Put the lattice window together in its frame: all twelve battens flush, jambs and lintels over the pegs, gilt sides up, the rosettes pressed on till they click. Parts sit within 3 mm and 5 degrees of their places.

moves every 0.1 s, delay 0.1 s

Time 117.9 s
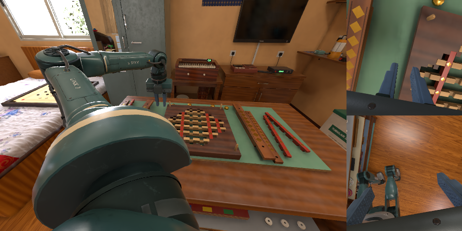C534 R606524184500600501540501408110e560490129 L483581393501600508599499489023e429523336 E566535

L445500533505500500500
L446500533505500500500
L446500534505500500500
L446500534505500500500
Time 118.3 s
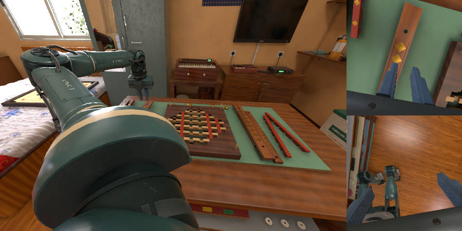C534 R606524184500600501540501408110e560490129 L460581407503599514599499489023e425523333 E566535

L449503533505500499500
L458513530505500500500e506515512
L469524526504500500500e508520514
L484528519
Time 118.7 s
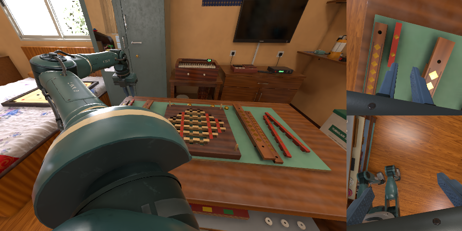C534 R606524184500600501540501408110e560490129 L439583421504598521599498489023e427527335 E566535

L495525511
L501515505
hold
hold
